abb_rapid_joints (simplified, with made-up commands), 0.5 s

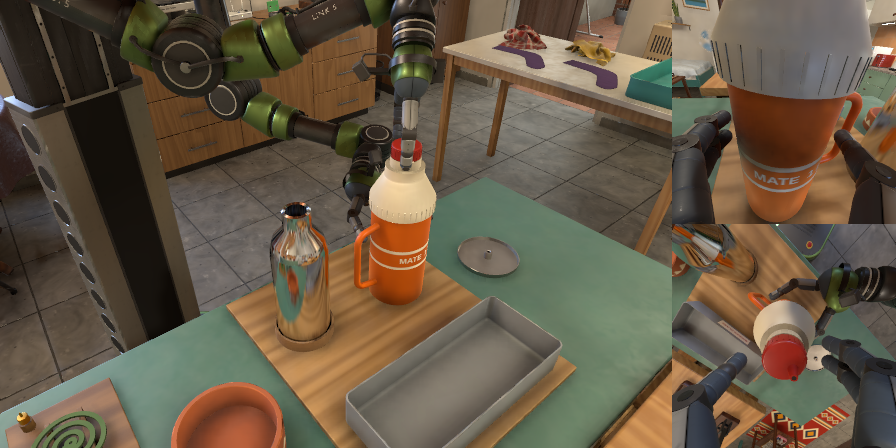R joints -41 52 60 -44 -113 -98, 609 152 1179, 0 0 -100, -53 85 0, 82, tips 0 -50 145, 12 49 147, -12 49 147. L joints 17 0 83 82 -87 0, 593 162 1006, 85 -49 -19, -50 -87 0, 113, tips 0 65 146, 12 -65 147, -12 -65 147. Torso joints 764. Base. Camera 936 -453 1520, -49 64 -59, 80 60 -1
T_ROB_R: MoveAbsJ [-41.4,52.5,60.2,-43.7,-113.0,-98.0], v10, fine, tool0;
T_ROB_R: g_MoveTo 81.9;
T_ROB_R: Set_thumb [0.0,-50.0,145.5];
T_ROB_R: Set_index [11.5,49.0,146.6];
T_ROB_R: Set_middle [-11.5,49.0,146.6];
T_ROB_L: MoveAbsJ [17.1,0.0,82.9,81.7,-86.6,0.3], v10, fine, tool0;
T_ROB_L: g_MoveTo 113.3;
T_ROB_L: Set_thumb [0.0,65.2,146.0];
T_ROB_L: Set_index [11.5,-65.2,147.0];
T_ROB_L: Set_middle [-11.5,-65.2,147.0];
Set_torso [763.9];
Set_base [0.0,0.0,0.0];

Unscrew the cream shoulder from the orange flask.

T_ROB_R: MoveAbsJ [-41.4,51.7,55.7,-42.5,-111.4,-91.7], v80, fine, tool0;
T_ROB_R: g_MoveTo 72.7;
T_ROB_R: Set_thumb [0.0,-46.2,145.6];
T_ROB_R: Set_index [11.5,45.9,146.8];
T_ROB_R: Set_middle [-11.5,45.9,146.8];
T_ROB_L: MoveAbsJ [15.6,1.6,80.7,81.8,-84.9,0.0], v30, fine, tool0;
T_ROB_L: g_MoveTo 98.1;
T_ROB_L: Set_thumb [0.0,57.4,145.3];
T_ROB_L: Set_index [11.5,-57.2,146.5];
T_ROB_L: Set_middle [-11.5,-57.1,146.5];
Set_base [0.1,-0.1,0.0];
